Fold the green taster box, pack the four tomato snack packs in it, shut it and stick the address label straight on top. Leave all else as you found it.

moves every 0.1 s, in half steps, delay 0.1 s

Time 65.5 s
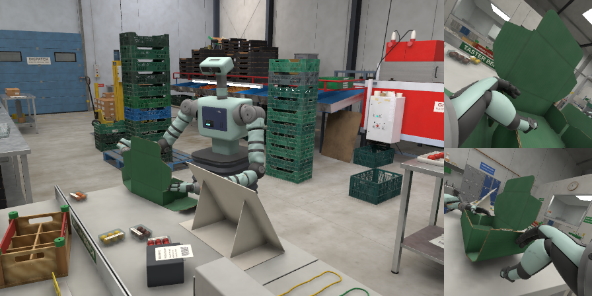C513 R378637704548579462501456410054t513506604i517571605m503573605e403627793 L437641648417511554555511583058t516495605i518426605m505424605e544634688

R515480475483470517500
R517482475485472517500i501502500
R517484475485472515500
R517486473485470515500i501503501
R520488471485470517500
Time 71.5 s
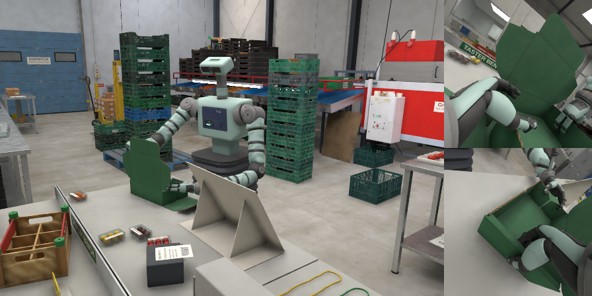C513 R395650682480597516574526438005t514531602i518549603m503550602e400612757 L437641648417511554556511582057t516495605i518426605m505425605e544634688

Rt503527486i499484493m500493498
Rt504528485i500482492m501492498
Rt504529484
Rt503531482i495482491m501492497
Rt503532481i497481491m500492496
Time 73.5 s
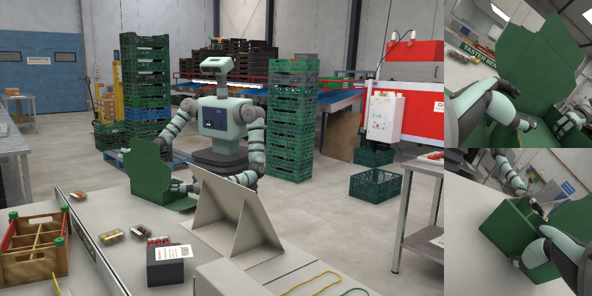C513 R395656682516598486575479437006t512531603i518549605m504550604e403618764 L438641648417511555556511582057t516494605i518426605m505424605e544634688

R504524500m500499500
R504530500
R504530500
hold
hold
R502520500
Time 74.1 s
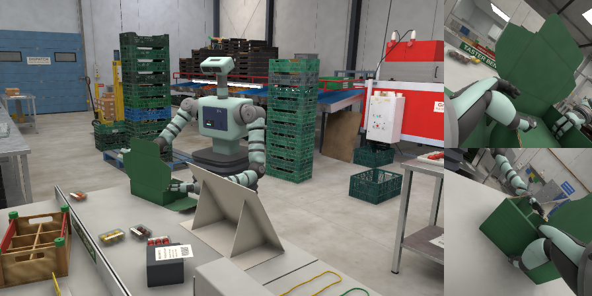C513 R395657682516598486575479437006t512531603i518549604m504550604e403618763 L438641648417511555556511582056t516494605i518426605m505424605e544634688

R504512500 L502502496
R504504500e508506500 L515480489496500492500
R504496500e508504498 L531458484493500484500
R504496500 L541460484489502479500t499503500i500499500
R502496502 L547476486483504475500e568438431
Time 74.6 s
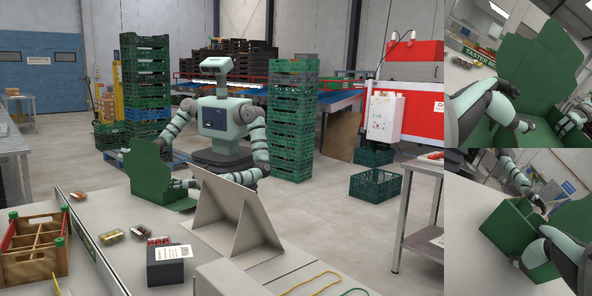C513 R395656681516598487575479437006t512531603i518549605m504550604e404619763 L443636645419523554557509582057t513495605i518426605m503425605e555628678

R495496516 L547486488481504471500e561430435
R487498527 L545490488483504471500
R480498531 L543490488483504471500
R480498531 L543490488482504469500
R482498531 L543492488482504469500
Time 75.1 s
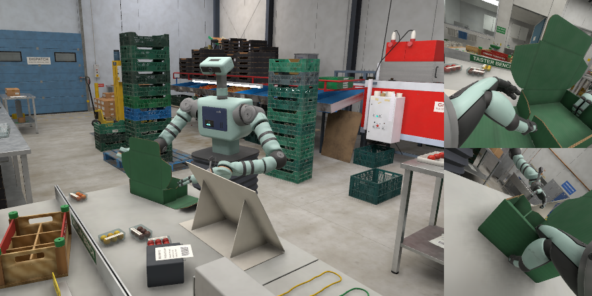C513 R392656687516598487575479437006t512531603i518549605m504550604e402620768 L456635641432554550562505579060t513497605i518425605m503425605e569609664

R485498527 L543494488483504471500
R489496517 L543492488483504471500
L543498488483504471500
L543528478489502481500
L544556468
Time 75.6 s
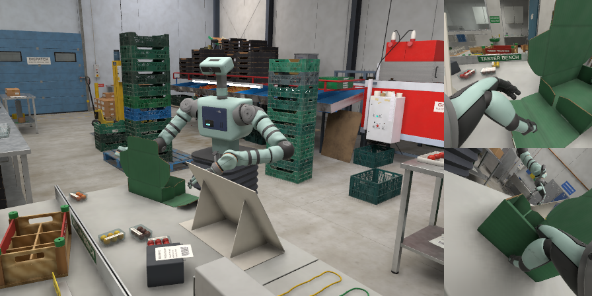C513 R389656691516598487575479437006t512531603i518549605m504551604e401620771 L469637636450575542564500577060t513497605i518425605m503425605e576598661

R502498502 L540574468
L531574474
L519544487
Rt502508498i500495498m500497499 L506512498
hold
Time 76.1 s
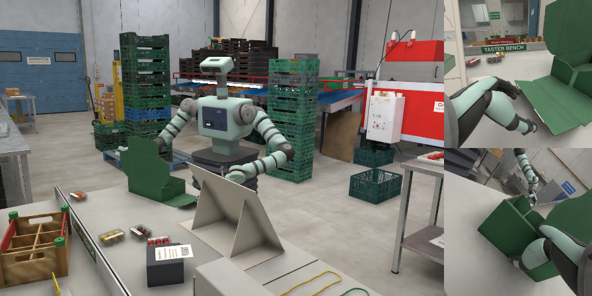C513 R389656691516598487575479437006t512531603i518549605m504551604e401620771 L476652630450575543565500576060t513497605i518425605m503425605e576603664

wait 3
R500498504
hold
R500498504
hold
hold
L511510527500492500500t500497500i500502500m500502500
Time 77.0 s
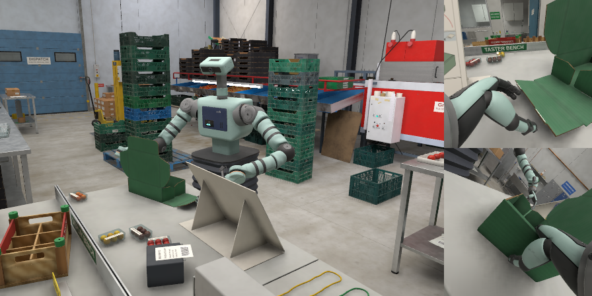C513 R389656691516598487575479437006t512531603i518549605m503550605e401620771 L476652630450575542564500576060t513497605i518425605m503425605e576603664

L516518549500488500500t500493500i500506500m500503500
L496498548496496504500t500500499i500502500m500502500
L472478537494508506500t500496500i500504500m500502500
R500498502 L475472519488518507500t500501500i500498500m501500500
L486474507483526511500m500499500
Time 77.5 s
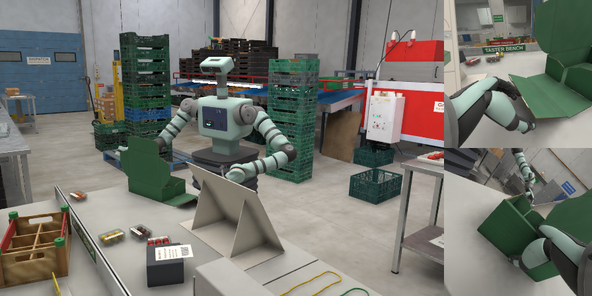C513 R389656691516598487575479437006t512531603i518549605m503550605e401620771 L474652640448576539564505577053t513494605i518429605m503427605e579604667

L490472503481530511500i500497500m500499500e493490488
L488468505481530513500
L486468507481530513500
L486468507481530513500
L484468509481528513500
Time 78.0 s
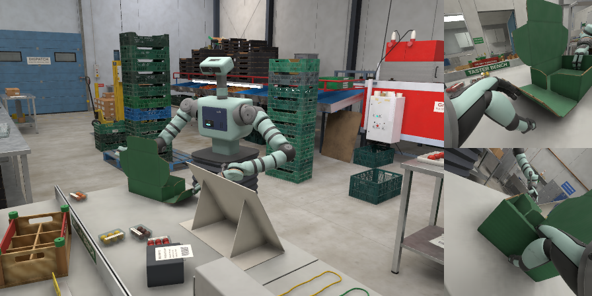C513 R389656691516598487575479437006t512531603i518549605m503550605e401620771 L471644640450577540581525554055t513494605i517427605m504427605e576605666

L482470509479528513500
L478476509479530513500
L475478511481530511500i501500500
L475478511481530511500i501499500
L475480511481528513500
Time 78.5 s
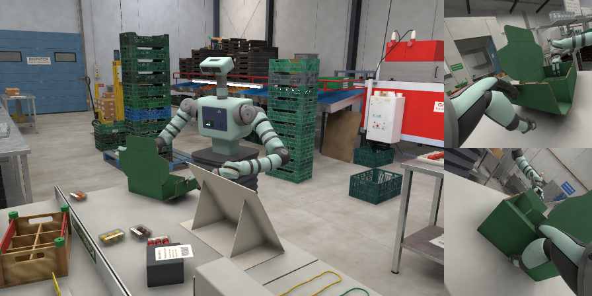C513 R389656691516598487575479437006t512531603i518549605m503550605e401620771 L465638642452579539588542523054t513494605i517428605m504427605e568610665

L473480511481528513500
L473482513479530513500i501498500
L471484513479530511500
L469486512481528511500
L469488512481528513500
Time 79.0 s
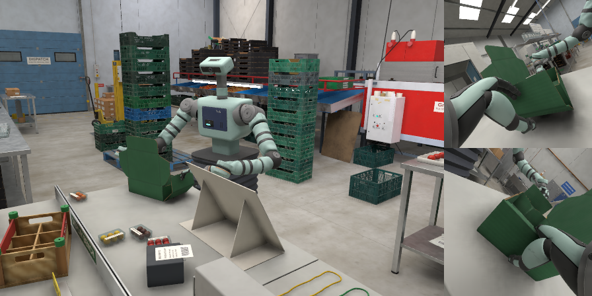C513 R389656691516598487575479437006t512531603i518549604m503550605e401620771 L457633645453580537584554489054t513494605i518428605m504427605e557613662

L469490514481528513500
L463492518481528511500
L457496524481528511500
L455502528484524509500i500498500
Rt502509497i499495498m500496498 L454508532486518505500
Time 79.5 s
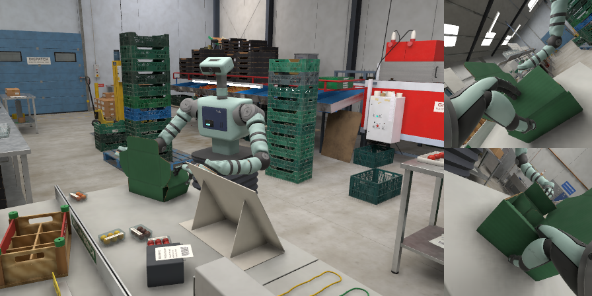C513 R389656691516598487575479437006t512531603i518549604m503550605e401620771 L447632649454581536570558458054t513494605i518427605m504427605e542613660

L454518536488508497500
L454528536489502489500
L467526526485500481500i499501500m500501500
L481522517479498473500
L489526511477500471500
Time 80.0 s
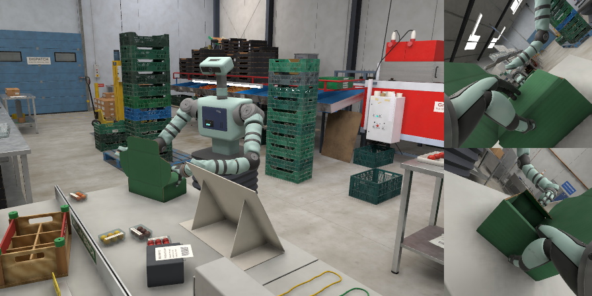C513 R389656691516598487575480437006t512531603i518549604m503550604e401620771 L436639656464589527572545447055t513494605i518426605m503428605e532611659

L496532506477500473500i500501500m500499501
L498520504487500483500
L500504502
hold
L502498500498500500500
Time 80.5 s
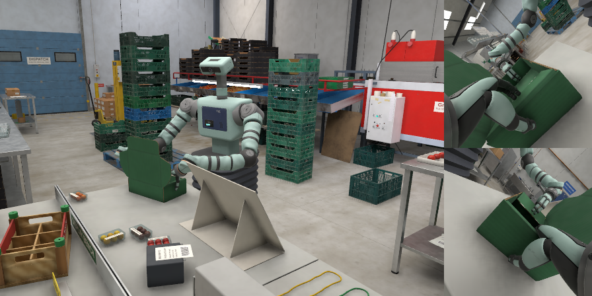C513 R389656691516598487575480437006t512531603i518549604m503550604e401620771 L435644657479596516577527443055t513494605i518427605m503426606e529609657

Lm500501500
Li500501500
Lt500499500i501500500m500500499
L504502502502498500500t500496500i500499500
L506506502i500499500
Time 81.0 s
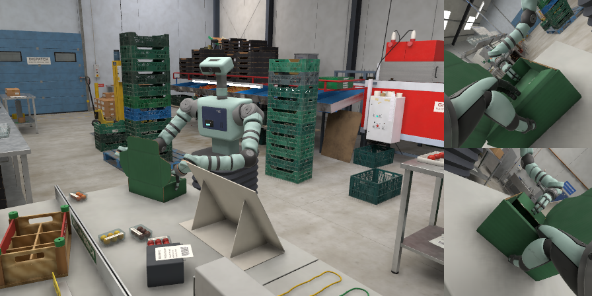C513 R389656691516598487575480437006t512531603i518549604m503550604e401620771 L435645657479596516578526443055t513494605i518427605m504426605e530609657

L506508504502498502500
L506510504t499497500
L506510504500498502500t500496500
L506508502500498502500
L506506500t500501499i500501500
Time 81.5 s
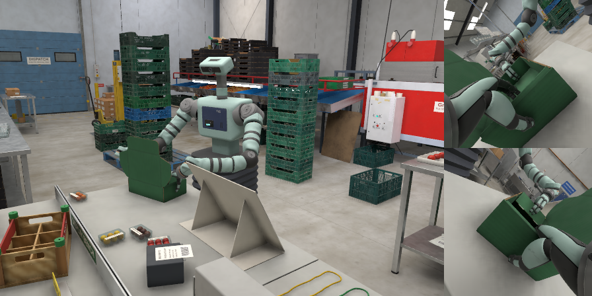C513 R389656691516598487575480437006t512531603i518549604m503550604e401620771 L436647657477596517578529445051t513489605i518425605m503426605e532611659

L504504500t500496499i500506500m500503500
L504502500498500498500t500495499
L504502500t500494500i500506500m500504500
L504502498498500496500t500495500i500505500m500503500
L504502498t500495500i500505500m500504500
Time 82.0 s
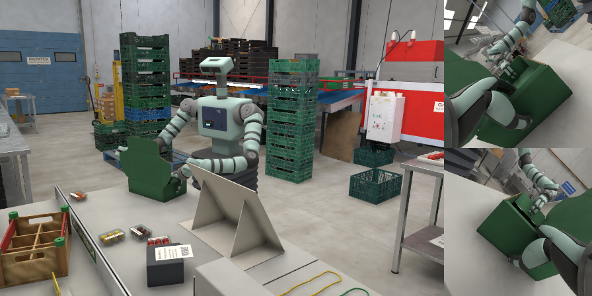C513 R389656691516598487575480437006t512531603i518549604m503550604e401620771 L437649657478596516579527445044t513485604i518429605m503429605e532611659

Lt500495500i500505500
Li500505500m500504500
Lt500496499i500505500
Lt500494499i500506500m500504500
L502498502498500500500t500493499i500507500m500504500
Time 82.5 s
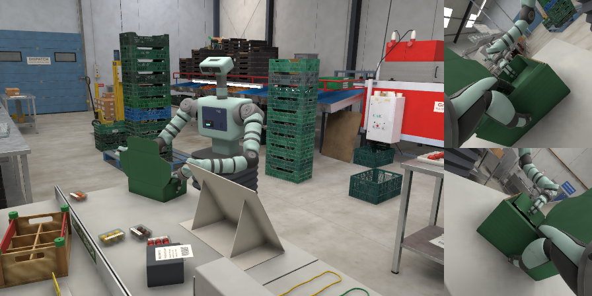C513 R389656691516598487575480437006t512531603i518549604m503550604e401620771 L438649656479597516579526445038t513483604i518432605m503432605e532611659

L502498502494500494500t500492499i500507499
L500498502489500485500t501490498i500508499m500504499
L500496502487500481500t501489498i500508499m500505499
L500496502487500481500t501489498i500508499
L500496502485500481500t501489498i500508499m500505500
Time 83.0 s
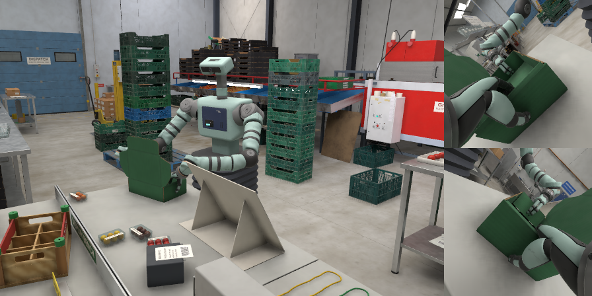C513 R389656691516598487575479437006t512531603i518549604m503550604e401620771 L438650656490599508581512443028t513477604i518438605m503437604e529607656

L502498502485500481500t501488497i500509498m500505500
L502498502485500481500t501487496i500509498m500505499
L502496500485500481500t501486496i499510498m500505499
L502496500485500481500t501486496i499510498m500505499
L502498502487500479500t501486495i499511497m500505499
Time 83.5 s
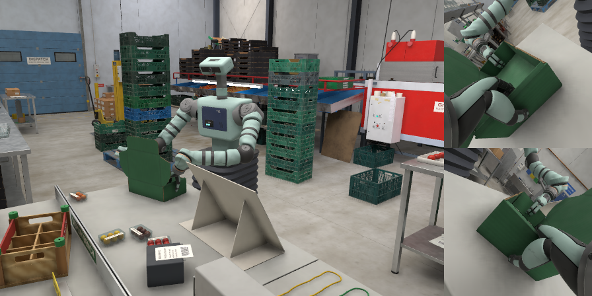C513 R389656691516598487575479437006t512531603i518549604m503550604e401620771 L439650656509599494581489443018t513472603i518442605m503441604e524601653

L502498500489500483500t502485495i500512497m500506499
L502498500494500492500t502484494i500513497m500507499
L504498500496500496500t502483494i500513497
L504498500496500496500t502482493i499513496m500507498
L504498500t502481492i499515495m500508497
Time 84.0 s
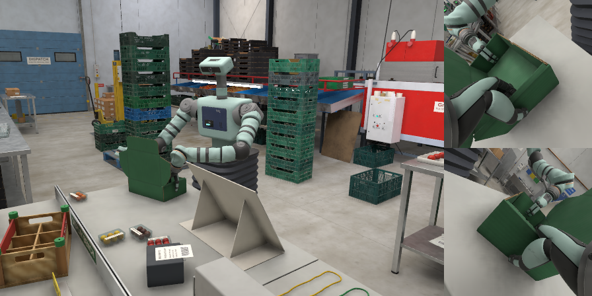C513 R389656691516598487575479437006t512532603i518549604m503551604e401620771 L439650655519597487580477444013t513470603i518444605m503443605e520598653

Rt501509497i500495499 L504498500498500496500t502480492i499516495m500509497
Lt503480491
Lt503479491i500516494m501509497
Lt503478490i500517494
hold
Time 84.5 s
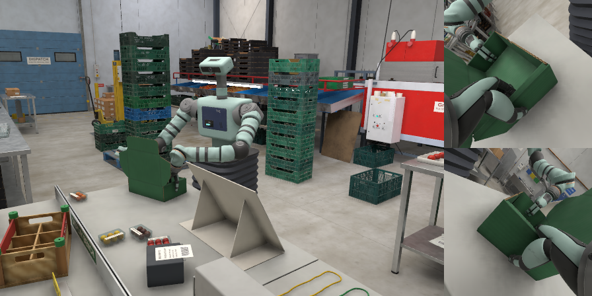C513 R389656691516598487575479437006t512532603i518549605m503551604e401620771 L440650655521597486579475444011t513468603i518445605m503444604e520598652

Lt503477488i499517493m500510496
L504500502504500506500i499518493
L506504502511500517500t502480491i499515495m500509497
L506504502517500523500t502485494i499512496m500507498
L506504500519500525500t501488496i499510497m500506498
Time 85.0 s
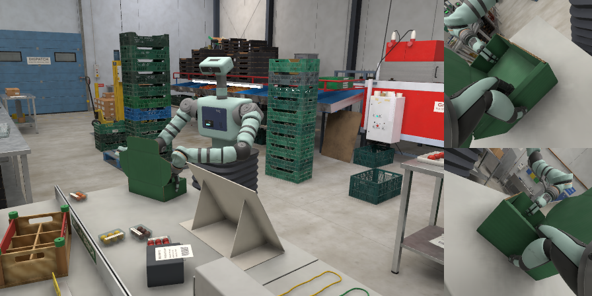C513 R389656691516598487575479437006t512532603i518549605m503551604e400620771 L440651655513599491581485443010t513468603i518446605m503445604e525601653

L506506500519500525500t501490496i499509497m500505498
L506508502517500525500t501492497i500508497m501504498
L506508502517500525500t501493498
L506510502519500525500t501494498i500507498
L504516502513500517500i499506498m500503499
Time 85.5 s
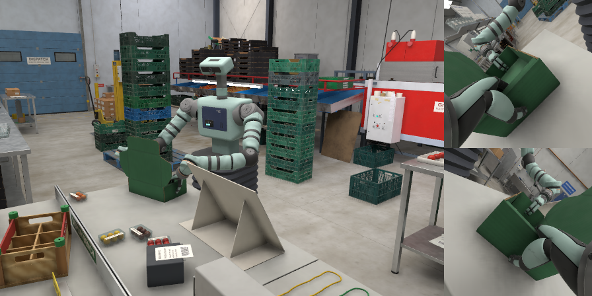C513 R389656691516598487575479437006t512532603i518549605m503551604e400620771 L440652656488599508581514443010t513468603i518446604m504446604e533610657

L504524504i499505499m500502499
L502526504t501494498
L500520504500500500500
L502520502
L502524502t501493498i500504499m500501500
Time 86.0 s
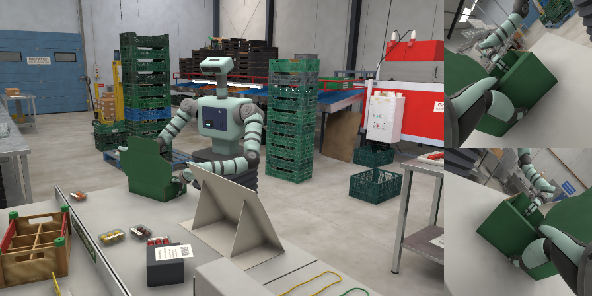C513 R389656691516598487575479437006t512532603i518549605m503550604e400620771 L440656656482598512580521444010t513469603i517447604m504446604e533612659

L502530502
L502534502
L502534502
hold
Rt503510496
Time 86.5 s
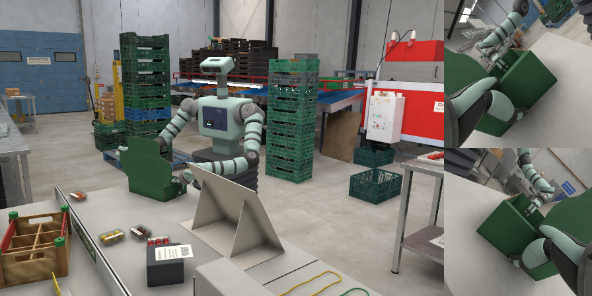C513 R389656692516598487575479437006t512531603i518549605m503550604e401620771 L440656656483598512580521444009t513469603i517449604m504447604e532612660

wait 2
L502522502496500494500t501489496i500504499m500501500
L502510504493500490500t503477489i500512495m500506498
L502500504493500490500t505467480i500520490m500510496
L500490506493500490500t505468480
L500488506t505469480i500522489m500510496
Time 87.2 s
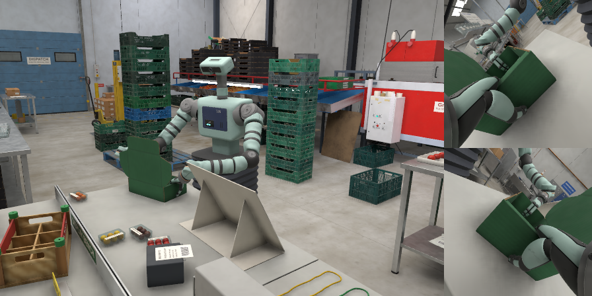C513 R389656691516598487575479437006t512531603i518548605m503550604e400620771 L441656656489599508582513444003t513465602i516449604m504449603e532610657

Lt506469480i501523489m500511496
Lt506468479
L500498504i500524488m501512495
hold
hold
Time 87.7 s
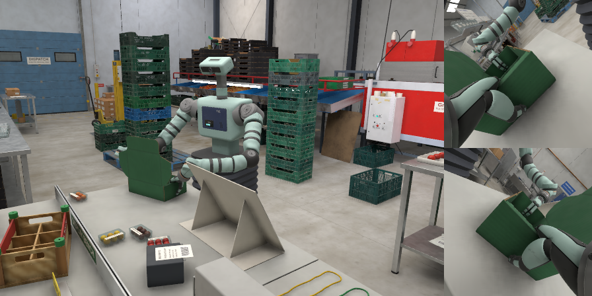C513 R389656691516598487575479437006t512531603i518548605m503550604e400620771 L441655656490599507582512444003t513465602i518450604m504449604e532609657

L500506502502500500500t504472484i499519491m500509496
L502514502504500504500t503479489i499515494m500507497
L502516502504500506500t502482492i500512495m500505498
L502520502504500504500t502485494i502510496m500504498
L502526502504502504500t501487495i500508497m500503499
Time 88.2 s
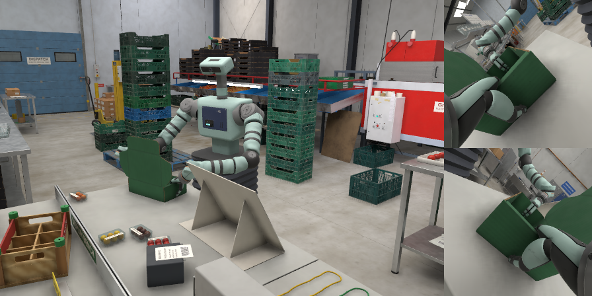C513 R389656692516598487575479437006t512531603i518548605m503550604e400620771 L441656656486598510581518444004t513467603i518450604m503450604e533611659

L502532502504502506500t502488495i500507498m500502499
L504534502t502488496i500506499
L504534502502500500500t501489496i500505499m500501500
hold
L504532500t501489496i499504498
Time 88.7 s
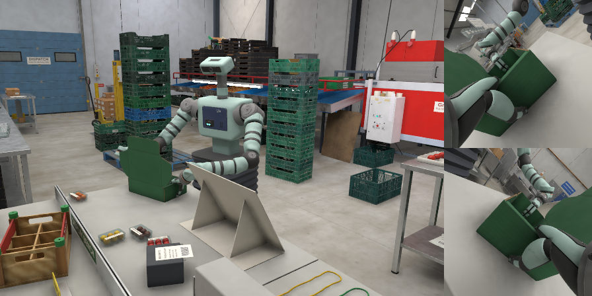C513 R389656692516598487575479437006t512531603i518548605m503550604e400620771 L440656656483598511581520444005t513468603i517451604m503450604e533612659

Lt501489497
Lt501490497
R500498498498500502500t503508498i499497499m500497499 L504530500498500502500t501492498i500503499
R498494498493498514500t501503500i500499500m500499500 L506520498486500503500t500497499i500501500m500501500
R496490500487496525500t500499500i500501500m500501500 L506510496474498507500t500501500i500499500m500499500
R496486502482496531500t499498500i500501500 L508500496466496508500t499502500m500499500
R494484504482498533500t499497500i500501499m500501499 L510492499462496508500t499503500i500499500m500499500
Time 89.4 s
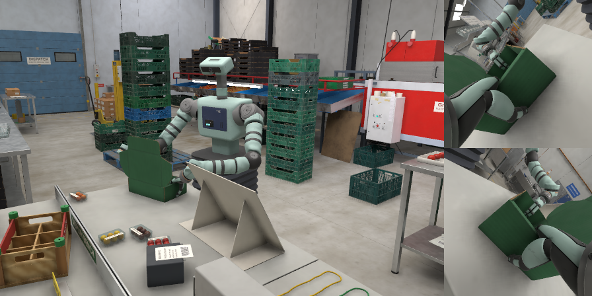C513 R388655691501598478579486440009t512531603i518552606m503554606e402623775 L441656654481598495581513444009t513469603i517447605m503447605e537612659

R494484506482498533500t499496500i500500499m500500499 L508484498461498510500t499503500i500500499m500499499
R494486508484496531500t500493500i500503499m500503498 L508480496463498510500t500507500i500497499m500496499
R492494510489498519500t500487501i500509499m500508499 L508490494476498505500t500514501i500490500m500490499
R490504507496500508500t501483501i499515498m501514498 L510502493490498501500t500519501i500484500m500483499
R492518506t501481501i499519498m501519498 L508508494t500520501i500479499m501478499
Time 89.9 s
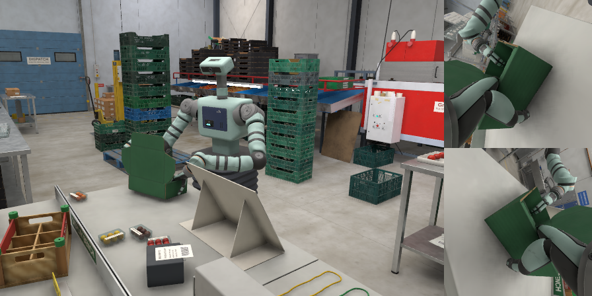C513 R386653692481593467582496443034t512519604i518565605m503565605e405626780 L442653653477593471582503443034t513481604i518435605m503435605e542612659

R498526502i498517498m501518498 L504504498i500481498m501484499
R500532504i499513498m500506500 L502502500i500486498m500496500
R498540504t500496500i499507499m500498501 Lm500503501
R496542504i500502500m499494502 Li500499500m500505501
R496502498500500500500i500499501m500497501 L496500498500500500500i500502501
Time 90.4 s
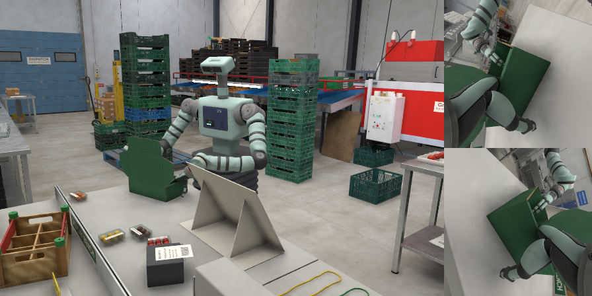C513 R386655692484593468582494442062t513505605i517583603m504576605e405626780 L443653653476593471582504444063t513495605i518415603m504424605e542613660

R494500498500500500500i501497501 Li500505501
R496504498i501496502 Li500506501
Ri501495502 L502498502i500506501
Ri500495501 Li500506501
Ri500495501 Li500505501
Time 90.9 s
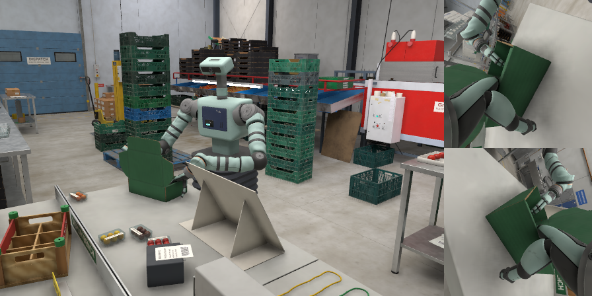C513 R386654691484594468581494442060t513504605i518578605m504575605e404626780 L442653652476593471583504444059t513496605i517422605m504426605e543613660

R498500504498498506500i500496500 L500500500i500504501
R498496506497498510500 L502504500498502500500i500503500
R498504508i500498500
R500520506
R500532504
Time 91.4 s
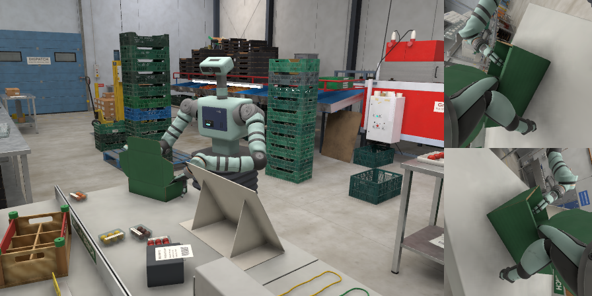C513 R385654692481593467582496443058t513504605i518574606m504575605e405626780 L442653652477593471582503443057t513496605i517426605m504426605e542613660

R498544506500498504500 Li501500500
R496548506
R496500498500500500500t500499500i500501500 L496500498500500500500
R496500498i500502500
Li500500501
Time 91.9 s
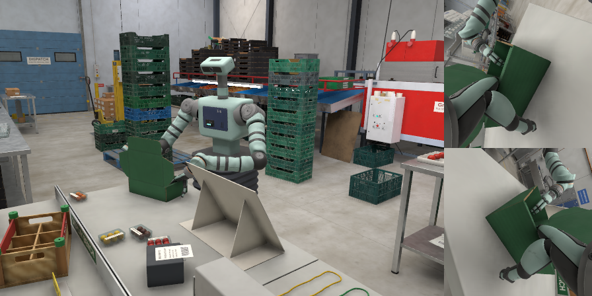C513 R385655691484594469581494442058t513504605i518574606m504575605e404625779 L442654652477593471583503444057t513496605i518426605m504426605e542613659

R500502504
hold
Ri500501499
R498502504 Li499500500
R498502508498498506500 L504498500
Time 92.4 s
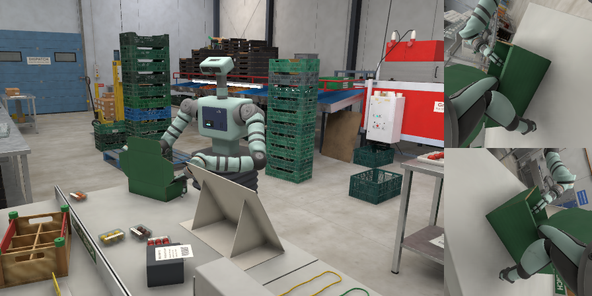C513 R385654691483593468582495442059t513504605i518576605m504575605e404626780 L442653652477593471583503444058t513496605i518425606m504426605e542613660

R498502508 L504508500500502502500
R500502508498498504500 L502520500i500500499
L504532500
Ri500499501 L504544498
L504544496
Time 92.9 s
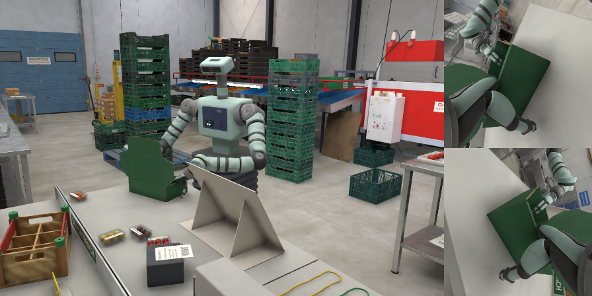C513 R385654692481592467582497443060t512503605i518576605m504575605e404626781 L442655653475593473582506444058t513496605i517425605m504426605e542613660

L506542494
R498500496500500500500 L498500496500500500500t500501500i500499500
Ri501499500
hold
hold
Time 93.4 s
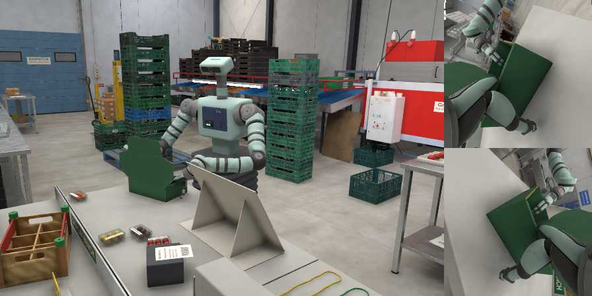C513 R385654692481593468582497443059t512503605i518575605m504575605e404626781 L441655653476594476583507444059t513496605i518424605m504426605e542613660

Ri500499500
R500484500 L502486502494500500500
R504446500 L502448502490502499500
R510422501506498496500i499500500 L500422506494502496500
R516428507516498491500 L503426516507502488500i500501501
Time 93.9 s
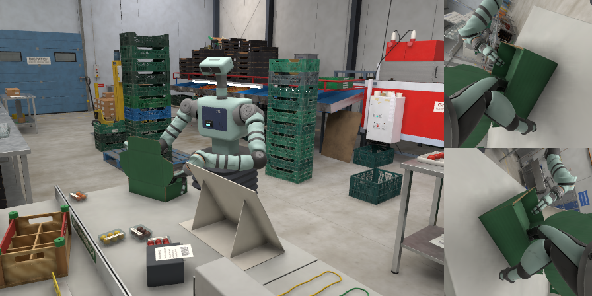C513 R386644692482593469582497443059t513503605i518575605m504575605e400623780 L442645653477593472582503443059t513496605i518424605m504426605e542608656

R518440509525500485500 L503438520519502481500i500501500
R516444509529500483500i500501500 L503442518523500477500i500501500
R512456507523498487500 L503454514519500481500
R506478504510500495500 L502476508
R504492504502500498500
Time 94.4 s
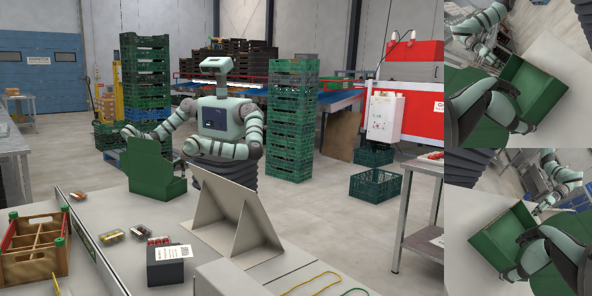C513 R389633694492599488582500443059t513503605i518575605m504575605e390612776 L442633657492599487582499443058t513496605i518425605m504426605e536598650

hold
hold
hold
hold
R502498498 L500500500
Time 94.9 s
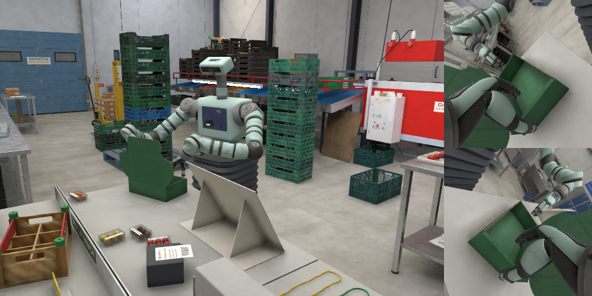C513 R390632694492599488582500443059t513503605i518575605m504575605e390612776 L443633657492599487582499443058t513496605i518425605m504426605e536598650

hold
R502498500
hold
hold
R471470521t500494500i500506500m500506500e488484505 L528482493504486500500
R438442539500502500500t500491500i500509500m500509500e469464516 L557466487506472498500
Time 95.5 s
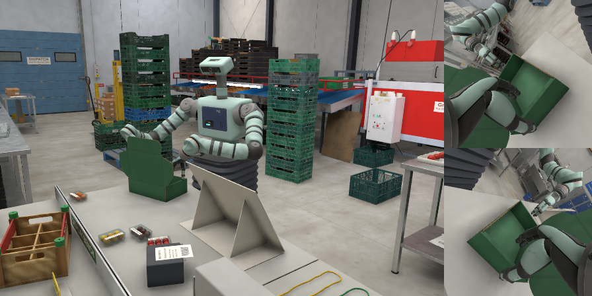C513 R387630695492599488582500443061t512502605i518577606m504576605e389610777 L445632656492599487585500447058t513496605i518425605m504426605e539597649

R428432544500504500500 L565460485504468498500
R426434546500504502500 L565462485504468498500
R426436546498504502500 L565464483506468498500
R426438546498504502500 L565468483506468498500e566474503
R425440550500506502500 L565472483506468498500
